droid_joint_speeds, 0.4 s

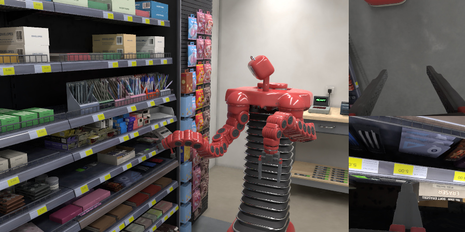R joints 35 20 -18 18 -78 -30 41, 627 -575 25, 10 -88 -46, 99 11 0, 0. L joints 47 37 -29 5 21 -40 20, 655 169 10, 0 0 -100, 0 100 0, 80. Torso joints 476. Camera 2225 481 633, -86 -47 -20, -48 88 0

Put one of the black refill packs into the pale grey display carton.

[0.08, 0.06, 0.08, -0.09, 0.19, 0.02, 0.21, 1.00, 0.00, 0.00, 0.00, 0.00, 0.00, 0.00, 0.00, 0.00, 0.000]
